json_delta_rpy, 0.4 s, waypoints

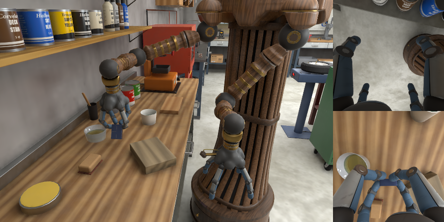R 753 -263 973, -10 -8 -99, 9 99 -9, 34, tips 0 -22 170, 15 0 167, 12 32 174, -34 -12 174. L 549 228 793, 0 0 -100, 0 -100 0, 195, tips 0 110 179, 110 0 179, 0 -110 179, -110 0 179. Camera 1279 589 1466, -65 -65 -40, -70 71 -1

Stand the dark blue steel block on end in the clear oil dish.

{"right": {"position": {"x": 8.3, "y": -14.5, "z": 41.7}, "rotation": {"roll": -4.3, "pitch": 5.2, "yaw": 12.2}, "grip": 0.10, "thumb": {"thumb_x": 0.0, "thumb_y": 0.1, "thumb_z": -0.1}, "index": {"index_x": -0.6, "index_y": 0.0, "index_z": -0.2}, "middle": {"middle_x": -12.4, "middle_y": -20.5, "middle_z": -9.9}, "ring": {"ring_x": 20.9, "ring_y": 12.1, "ring_z": -9.9}}, "left": {"position": {"x": -0.1, "y": 0.1, "z": 0.2}, "rotation": {"roll": -0.1, "pitch": -0.1, "yaw": 0.0}}}
